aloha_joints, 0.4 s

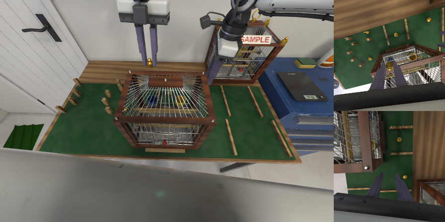R joints 110 22 -116 75 -64 75 -39, 546 -117 1002, 0 8 -100, 100 -9 -1, 38. L joints 119 18 -116 71 -54 89 43, 509 115 1085, -11 0 -99, -4 -100 0, 24. Torso joints 395. Base. Head 7 57. Camera 140 8 1351, 54 7 -84, 12 -99 0
[2.081, 0.307, -2.027, 1.245, -0.939, 1.560, 0.757, 0.19, 1.923, 0.382, -2.021, 1.314, -1.112, 1.309, -0.676, 0.30, 0.395, 0.000, 0.000, 0.000, 0.122, 0.998]

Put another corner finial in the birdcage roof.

[2.240, 0.465, -1.947, 1.573, -0.896, 1.626, 0.771, 0.11, 1.746, 0.157, -2.001, 0.977, -1.116, 1.238, -0.660, 0.30, 0.395, 0.000, 0.000, 0.000, 0.120, 0.998]
